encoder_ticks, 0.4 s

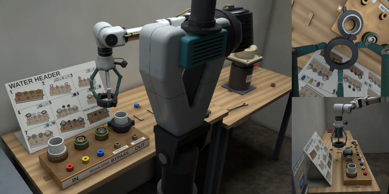R joints 76 39 -90 110 77 -86 -21, 538 -115 168, 0 0 -100, -6 100 0, 84, tips 0 -46 199, 42 25 199, -43 25 199. Torso joints 498. Base. Camera -442 513 787, 67 -58 -47, -65 -76 1
2917,2488,1029,3304,2922,1066,1806,84,0,-46,199,42,25,199,-43,25,199,498,0,0,2048

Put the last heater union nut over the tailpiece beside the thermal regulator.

2947,2356,987,3304,2932,1071,1371,69,0,-29,197,20,13,196,-20,12,195,497,0,0,2048
